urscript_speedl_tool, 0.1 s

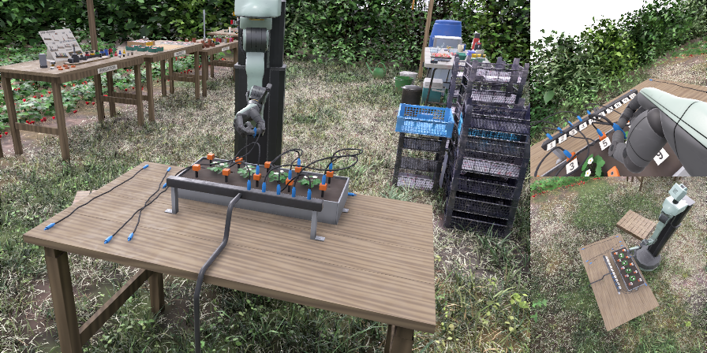R -22 521 1689, 41 53 -74, -87 -3 -50, 0, tips 23 43 128, 25 66 131, 8 54 76, -13 52 67. Base. Camera 1507, 1 38 93, 100 -3 0

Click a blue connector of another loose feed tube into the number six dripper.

speedl(in_tool([-0.095, -0.092, 0.102, -0.07, 0.31, 0.20]), a=5)
rq_move(255)
set_thumb([0.000, 0.000, 0.000])
set_index([0.000, 0.000, 0.000])
set_middle([0.000, 0.000, 0.000])
set_ring([0.000, 0.000, 0.000])
set_base([0.000, 0.000, 0.00])
